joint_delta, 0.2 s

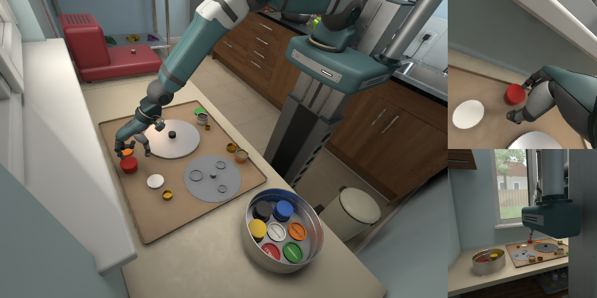R joints 9 78 65 3 16, 750 -80 77, 0 17 -99, 93 -36 -6, 42, tips 15 8 124, 15 86 126, 6 43 74. Torso joints 827. Base. Camera 815 434 626, -46 -53 -71, -83 54 14

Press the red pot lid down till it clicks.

R497499493529437499t500500500i500500500m500500500 B500500500
